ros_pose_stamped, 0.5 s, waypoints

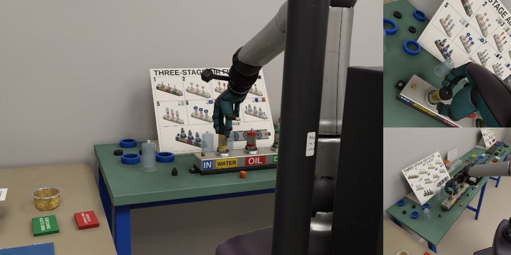R 529 -59 118, -2 0 -100, 99 -11 -2, 34, tips 15 22 124, 24 71 126, 6 71 125, -10 40 66, -21 39 60. Base. Camera -508 520 409, 88 -41 -23, -41 -91 2
pose: {position: {x: 0.5290, y: -0.0592, z: 0.1180}, orientation: {x: -0.745, y: -0.667, z: 0.008, w: 0.005}}
gripper: {position: 0.0340}
thumb: {thumb_x: 0.0154, thumb_y: 0.0223, thumb_z: 0.1244}
index: {index_x: 0.0235, index_y: 0.0715, index_z: 0.1257}
middle: {middle_x: 0.0061, middle_y: 0.0711, middle_z: 0.1249}
ring: {ring_x: -0.0101, ring_y: 0.0400, ring_z: 0.0659}
little: {little_x: -0.0211, little_y: 0.0393, little_z: 0.0598}
base: {forward: 0.0000, left: 0.0000, turn_left: 0.000}

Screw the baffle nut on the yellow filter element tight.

pose: {position: {x: 0.5312, y: -0.0607, z: 0.1199}, orientation: {x: -0.356, y: -0.935, z: 0.001, w: 0.000}}
gripper: {position: 0.0343}
thumb: {thumb_x: 0.0153, thumb_y: 0.0225, thumb_z: 0.1244}
index: {index_x: 0.0229, index_y: 0.0712, index_z: 0.1257}
middle: {middle_x: 0.0061, middle_y: 0.0709, middle_z: 0.1249}
ring: {ring_x: -0.0102, ring_y: 0.0398, ring_z: 0.0658}
little: {little_x: -0.0207, little_y: 0.0393, little_z: 0.0599}
base: {forward: 0.0001, left: -0.0002, turn_left: 0.000}
